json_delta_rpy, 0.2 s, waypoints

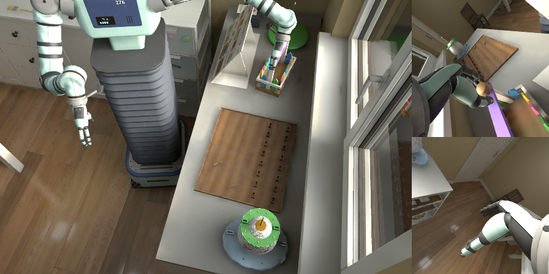R 455 -100 365, 0 0 -100, 100 0 0, 81, tips 13 -10 103, 18 89 104, 3 90 105. L 21 650 203, -1 -1 -100, -94 35 1, 36, tips 13 -15 105, 18 -63 106, 4 -63 105. Base. Camera 1137 318 1405, -52 0 -85, 5 100 -3

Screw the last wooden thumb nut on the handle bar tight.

{"right": {"position": {"x": 0.0, "y": 0.0, "z": -0.1}, "thumb": {"thumb_x": -0.1, "thumb_y": 0.0, "thumb_z": 0.0}}, "left": {"position": {"x": -0.6, "y": -0.9, "z": 0.6}, "rotation": {"roll": 0.2, "pitch": -0.7, "yaw": 24.0}, "grip": 0.45, "thumb": {"thumb_x": -0.1, "thumb_y": 0.0, "thumb_z": 0.0}, "index": {"index_x": 0.0, "index_y": -0.1, "index_z": 0.0}, "middle": {"middle_x": 0.0, "middle_y": -0.1, "middle_z": 0.0}}}
